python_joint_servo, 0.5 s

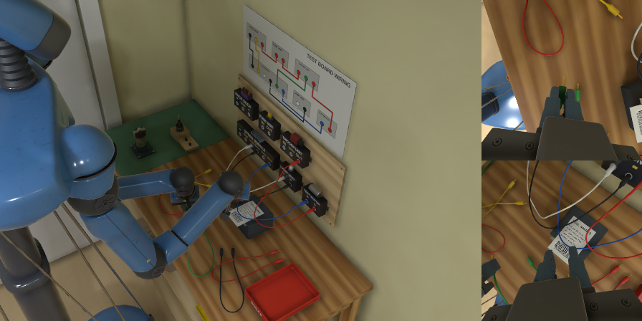R joints -10 9 105 21 -88 -35, 555 -55 211, 36 42 -83, 76 -65 0, 22. L joints -34 4 101 -20 -106 93, 424 69 121, 14 30 -94, 90 -43 0, 10. Torso joints 784. Base. Camera -58 -1029 1437, 40 62 -68, 84 -54 0
right.servo_j([-0.169, 0.166, 1.841, 0.362, -1.535, -0.618])
right.gripper.move(0.022)
left.servo_j([-0.599, 0.063, 1.759, -0.348, -1.855, 1.630])
left.gripper.move(0.010)
torso.move(0.784)
base.move(0.000, 0.000, 0.000)

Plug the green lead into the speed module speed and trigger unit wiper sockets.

right.servo_j([-0.293, 0.058, 1.770, 0.448, -1.446, -0.864])
left.servo_j([-0.556, -0.075, 1.872, -0.503, -1.674, 1.292])
left.gripper.move(0.000)
